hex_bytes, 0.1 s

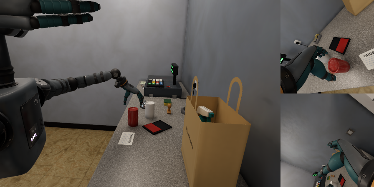R -130 -87 289, 32 -16 94, 95 4 -31, 96, tips 15 -12 123, 21 106 124, 4 106 125, -13 107 122, -28 104 102. L -43 358 940, -1 98 18, -100 0 -5, 87, tips 15 4 124, 21 -98 125, 4 -98 126, -12 -98 121, -28 -99 105. Camera 517, 0 30 95, 100 -1 0

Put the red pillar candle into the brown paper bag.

8008008008008008000008008008008008008008008008008008008008008008008068048268008008001BC7FF7E88008008008008008008007FF80F80080081680D
